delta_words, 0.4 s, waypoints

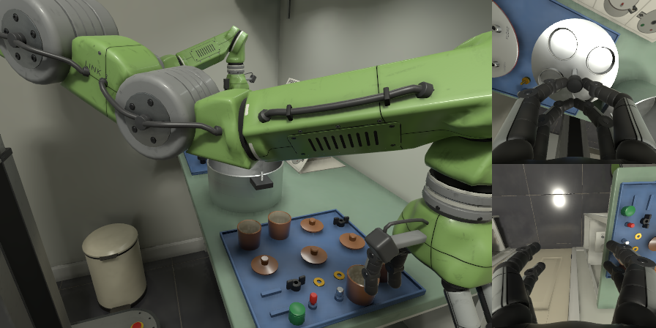R 194 299 239, 0 100 0, -31 0 95, 100, tips 18 -59 147, 18 57 147, -18 57 147, -18 -57 147. L -36 287 1085, 0 100 0, 63 0 -78, 17, tips 19 17 146, 18 -16 146, -18 -5 145, -18 5 145. Base. Camera 465, 0 41 91, 100 1 0

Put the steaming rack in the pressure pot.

R right 0 tipaway 0 close 20t500511500i500489500m500489500r500511500 L right 13 up 68 near 55 tipaway 0 close 15t500470483i500542473m500538470r500463471 B500500500
